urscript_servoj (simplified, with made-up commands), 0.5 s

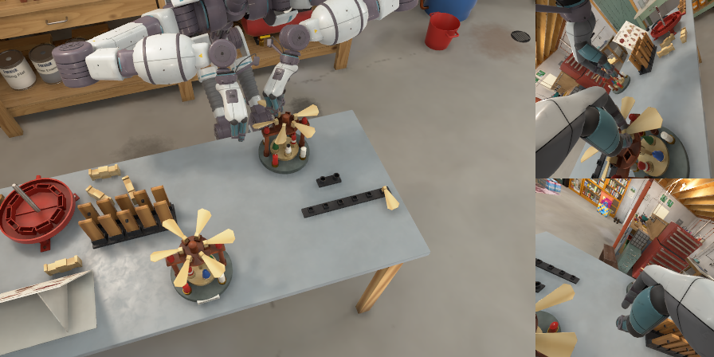R joints 151 57 -97 128 71 -90 85, 655 -204 272, 4 -1 -100, 96 -27 4, 7, tips 21 39 154, 23 78 155, 9 54 93. L joints 145 42 -97 133 73 -59 41, 576 -26 219, 19 6 -98, -56 83 -6, 0, tips 22 -46 152, 25 -71 155, 8 -56 79. Torso joints 323. Base. Camera 1475 -479 1299, -50 23 -83, 42 91 0
right: servoj([2.6291, 1.0001, -1.6984, 2.2403, 1.2407, -1.5732, 1.4897])
right: rq_move(240)
right: set_thumb([0.021, 0.039, 0.154])
right: set_index([0.023, 0.078, 0.155])
right: set_middle([0.009, 0.054, 0.093])
left: servoj([2.5377, 0.7402, -1.6876, 2.3197, 1.2717, -1.0231, 0.7117])
left: rq_move(255)
left: set_thumb([0.022, -0.046, 0.152])
left: set_index([0.025, -0.071, 0.155])
left: set_middle([0.008, -0.056, 0.079])
set_torso([0.323])
set_base([0.000, 0.000, 0.0000])

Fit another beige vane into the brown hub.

right: servoj([2.6272, 0.9987, -1.6996, 2.2375, 1.2395, -1.5716, 1.4888])
right: rq_move(241)
right: set_thumb([0.022, 0.039, 0.154])
right: set_index([0.023, 0.078, 0.154])
left: servoj([2.5157, 0.7408, -1.7158, 2.3254, 1.2230, -1.0066, 0.7274])
left: set_thumb([0.028, -0.077, 0.139])
left: set_index([0.030, -0.039, 0.140])
set_base([0.000, 0.000, -0.0003])
